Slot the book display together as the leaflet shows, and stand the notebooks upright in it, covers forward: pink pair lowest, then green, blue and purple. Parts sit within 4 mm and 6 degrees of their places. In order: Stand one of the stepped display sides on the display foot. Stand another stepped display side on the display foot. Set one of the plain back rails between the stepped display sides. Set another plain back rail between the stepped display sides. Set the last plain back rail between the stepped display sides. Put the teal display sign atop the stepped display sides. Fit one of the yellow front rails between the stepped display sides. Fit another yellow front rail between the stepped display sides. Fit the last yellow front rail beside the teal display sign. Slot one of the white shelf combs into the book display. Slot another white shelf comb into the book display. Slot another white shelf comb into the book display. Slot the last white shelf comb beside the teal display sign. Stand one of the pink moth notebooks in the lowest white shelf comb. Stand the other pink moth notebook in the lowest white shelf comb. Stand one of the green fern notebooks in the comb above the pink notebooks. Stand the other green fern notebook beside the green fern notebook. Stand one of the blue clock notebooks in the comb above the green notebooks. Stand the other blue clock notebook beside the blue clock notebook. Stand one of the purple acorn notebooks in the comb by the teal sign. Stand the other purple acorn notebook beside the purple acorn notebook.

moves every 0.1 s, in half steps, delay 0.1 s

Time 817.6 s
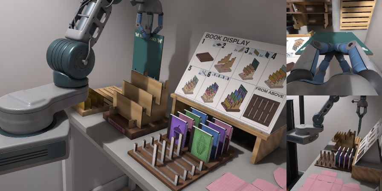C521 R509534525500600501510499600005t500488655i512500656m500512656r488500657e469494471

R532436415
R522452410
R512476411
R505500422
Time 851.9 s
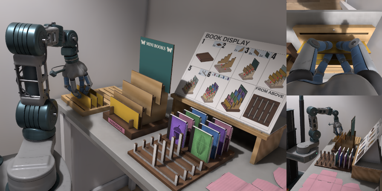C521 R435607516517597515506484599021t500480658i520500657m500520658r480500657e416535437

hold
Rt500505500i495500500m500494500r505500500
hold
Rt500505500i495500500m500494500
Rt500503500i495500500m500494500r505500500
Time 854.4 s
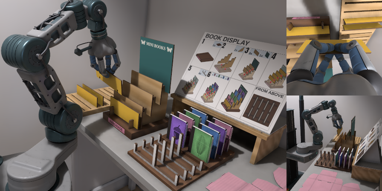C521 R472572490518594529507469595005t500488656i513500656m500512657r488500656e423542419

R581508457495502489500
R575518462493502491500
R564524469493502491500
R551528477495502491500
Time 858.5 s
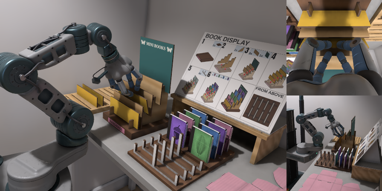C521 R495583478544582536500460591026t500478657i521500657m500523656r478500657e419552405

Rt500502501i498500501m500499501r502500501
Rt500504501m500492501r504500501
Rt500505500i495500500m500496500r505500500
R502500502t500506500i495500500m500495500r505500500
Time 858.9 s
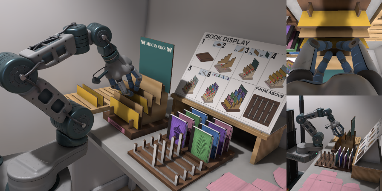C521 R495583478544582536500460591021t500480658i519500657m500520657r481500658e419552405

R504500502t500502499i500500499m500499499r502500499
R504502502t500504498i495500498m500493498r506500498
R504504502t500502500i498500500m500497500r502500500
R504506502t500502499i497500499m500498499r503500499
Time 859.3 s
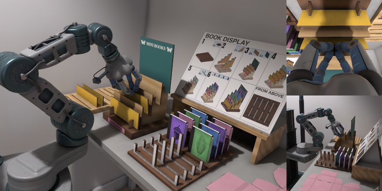C521 R495584478544582536500460592009t500485657i515500656m500514656r486500657e419552406

R504506502t500504498i495500497m500496497r506500497
R502508502i495500497
R502510502t500504499i495500498m500495498r506500497
R500506500t500504499i495500498m500495498r506500497
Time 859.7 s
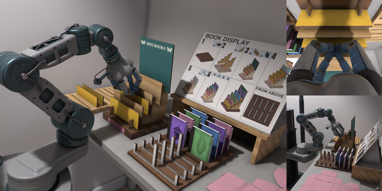C521 R496585479544582536500460592005t500488656i512500655m500512655r489500656e420551405

Rt500504498i494500497m500494497r507500496
Rt500505498i492500497m500493497r508500496
Rt500499501i502500501m500502501r499500501
R498496498t500499500i501500500m500501500r501500500
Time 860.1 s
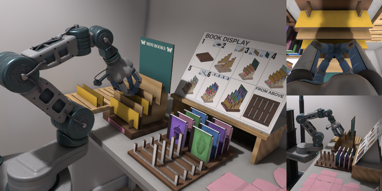C521 R496586479544582536500460592003t500489656i511500655m500511655r489500655e420552405

R491486493t500498500i503500500m500502500r498500500
R481474490t500495500i505500501m500505501r495500500
R468470495498500502500t500493501i507500502m500507502r492500501
R455472505495500506500
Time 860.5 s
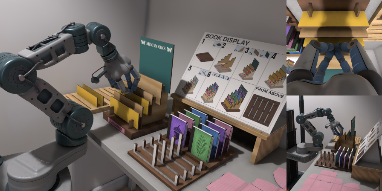C521 R493582478544582536500460591011t500485656i515500656m500515656r485500656e418552405

R435476521495500510500
R421482538493498511500
R416494551493498511500
R419512559493500513500
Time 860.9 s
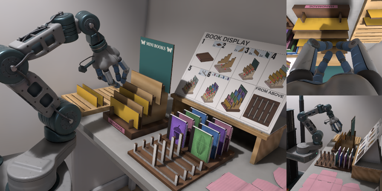C521 R479577483538586533502464593020t500480657i519500657m500520657r480500657e409549413

R428526567492500515500
R434536571490498517500
R436540573490498515500
R436540573489498511500
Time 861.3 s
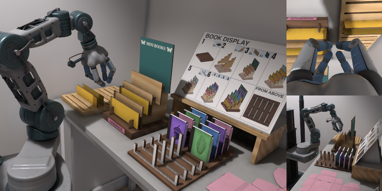C521 R463584497528592527505471595020t500480657i520500657m500520657r480500657e406541421

R436542571489498509500
R438544570491498509500
R442542566491498509500
R449540561491498509500
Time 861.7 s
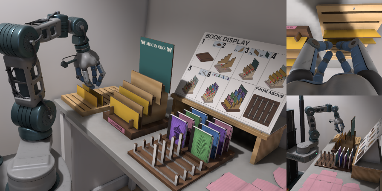C521 R450593512522596519506479598020t500480657i520500657m500520657r480500657e410536432

R458536550495498508500
R470534535497498506500
R482532518
R495532508
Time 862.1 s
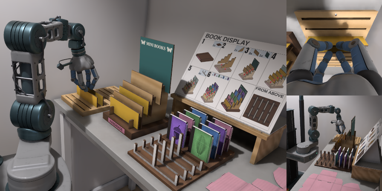C521 R441601521518597514506485599020t500480657i520500657m500520657r480500657e412535443

R500530500
R502526500
R500516500
hold
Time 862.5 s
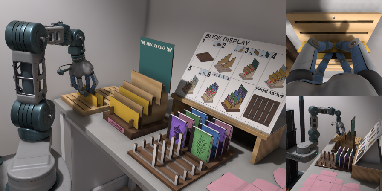C521 R441607522517597515506484599020t500480657i520500657m500520657r480500657e412535443

hold
Rt500501500i499500500m500499500r501500500
Rt500505500i495500500m500495500r505500500
hold
Rt500505500i495500500m500495500r505500500
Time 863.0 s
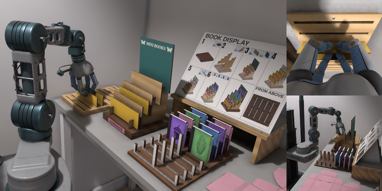C521 R441607521517597515506484599015t500483657i517500658m500517658r482500657e413535443

Rt500501500i495500500r505500500
Rt500506497i491500495m500490495r509500495
Rt500515491i477500486m500477486r522500486
Rt500523485i466500475m500466475r533500475
Rt500522485i466500474m500466474r533500475
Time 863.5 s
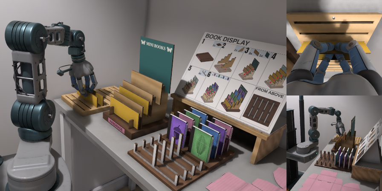C521 R441607521517597515506484599007t500487656i513500657m500513657r487500656e413535443

R502486500t500521486m500467475
R502466500500500500500
R507450495502500500500
R511444489504500500500
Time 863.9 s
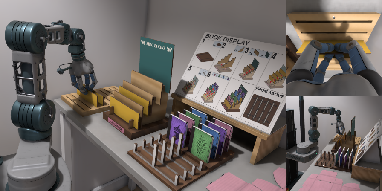C521 R441604521517598514506484599006t500488655i512500656m500513656r487500656e413535443

R523436474508500503500
R534422462511500505500
R546414451513502506500
R550414447513502506500
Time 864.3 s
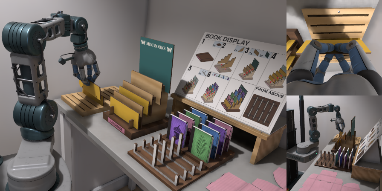C521 R445590516515597520506479598005t500488655i512500656m500512656r487500656e413535436

R558420450512502501500
R570422453508502497500
R575428458507502493500
R583436459505502490500
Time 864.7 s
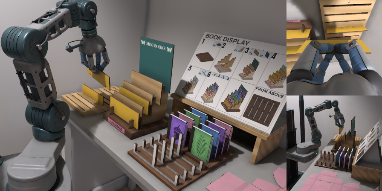C521 R459571505515595529508470595005t500488655i512500656m500512656r487500656e419538428

R589448458501502490500
R595462458499502490500
R599482457497502492500
R600500455495502491500
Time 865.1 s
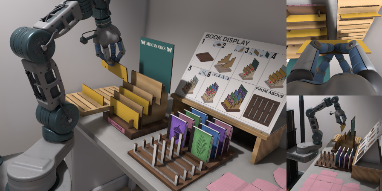C521 R476561498521593530507468594005t500488655i512500656m500512656r487500656e424538430

R591514458493502493500
R581524463493500493500
R566528469492500495500
R553528478494502495500t500520488
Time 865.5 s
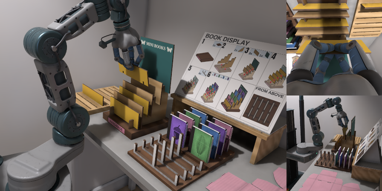C521 R496563489525593526506472596005t500488655i512500656m500512656r487500656e433537429

R536526488496502496500
R521526494
R506518499
R502508500
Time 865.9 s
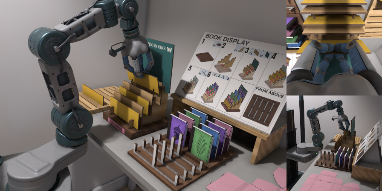C521 R504570486528593523506474596005t500488655i512500656m500512656r488500656e435537428

hold
hold
hold
R500502500
R500508500498500502500
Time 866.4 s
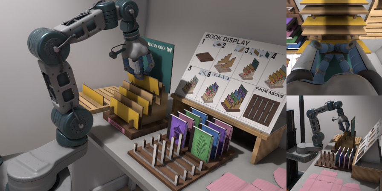C521 R504570486528593523506474596005t500488655i512500656m500512656r488500656e435537428

R500510502
R500512502
R500510502
R500510500
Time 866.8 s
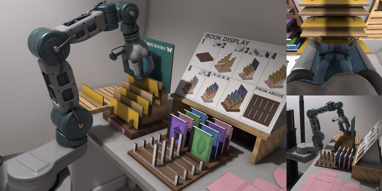C521 R504573486527594522506475597005t500488655i512500656m500512656r488500656e435537429

R500512500
R500512500500500502500
R500510500
R498512500
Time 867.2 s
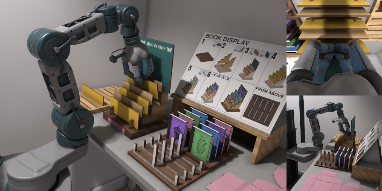C521 R504575486527594522506475597005t500488655i512500656m500512656r488500656e435537427

R498510498
R500508498
R500508500
hold
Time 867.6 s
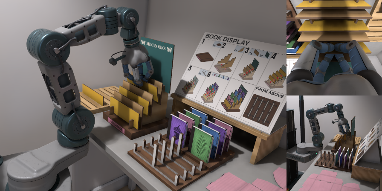C521 R504577486527594522506475597005t500488655i512500656m500512656r488500656e435538426

hold
Rt500517490i471500479m500472481r527500481
Rt500507496i487500492m500488493r512500493
R500500500500500498500t500499500i501500500m500501500r499500500
Rt500497500i503500500m500503500r497500500
R500498498504500496500t500496500i504500500m500504500r496500500
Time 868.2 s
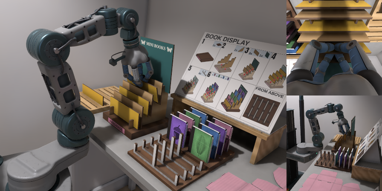C521 R504577486527594522506475597009t500486656i514500657m500514656r486500656e434538426

R500494496507500493500t500493500i508500500m500507500r493500500
R497490494509500487500t500491501i509500500m500509501r491500501
R494486495512500483500t500494501r492500501
R495484493516500480500t500498501i502500501m500503501r497500501
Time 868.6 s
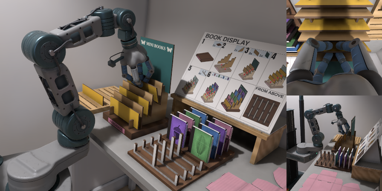C521 R504576486532591526505471595022t500479656i521500657m500520656r480500656e432539422

R496486496519500478500
R496490498512500485500t500502500i496500499m500496499r504500499
R498496500505500494500t500506498i490500496m500489496r510500496
Rt500507497i488500495m500488495r512500495
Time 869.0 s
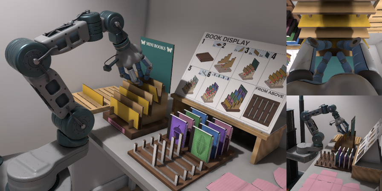C521 R503573485544582536500460592026t500477657i523500657m500523657r477500657e425544415

Rt500498500i503500501m500503501r497500501
Rt500495502m500508503r493500503
Rt500500502i502500503m500502503r498500503
R502500500t500508501i499500502m500498502r501500502
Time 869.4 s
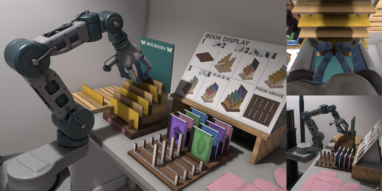C521 R503573485544582536500459591021t500479656i519500656m500519656r481500656e424544415

Rt500504501i497500501r503500501
R504500500t500505500i496500500m500495500r504500500
R504500502t500501500i497500500m500498500r503500500
R504502502t500504498i495500497m500495497r505500497
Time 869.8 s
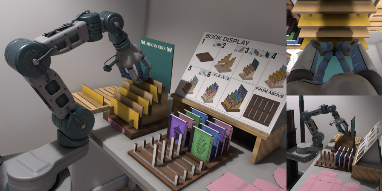C521 R503573485544582536500460591014t500484658i518500658m500517658r482500658e425544415

R504504504t500501500i497500500m500498500r503500500
R504506502t500503499i496500498m500496498r504500498
R502508502t500505498i493500497m500493497r507500497
R500508500t500499501i502500501m500501501r498500501
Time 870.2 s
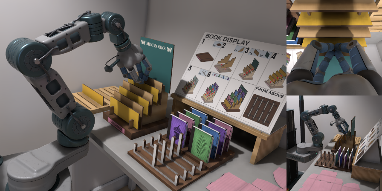C521 R504574486544582536500460591007t500487657i513500657m500513657r487500656e425543416

R500508500t500498501i501500502r499500502
hold
hold
hold
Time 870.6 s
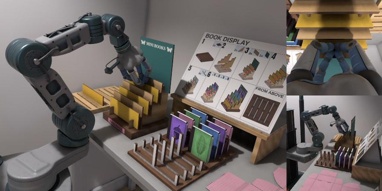C521 R504576486544582536500460591008t500486657i514500658m500513657r486500658e425544415

R493486493t500494500i506500500m500507500r494500500
R483474488
R469474493m500505500
R457482503498498504500i503500500r497500500
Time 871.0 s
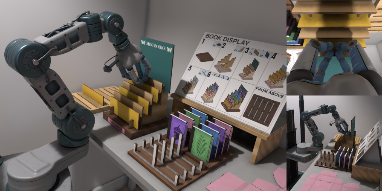C521 R502572484544582537500459591018t500481657i518500658m500519657r482500658e423545415

R436490519495498506500
R418498531495500508500
R405508542493500509500
R408516546493500511500
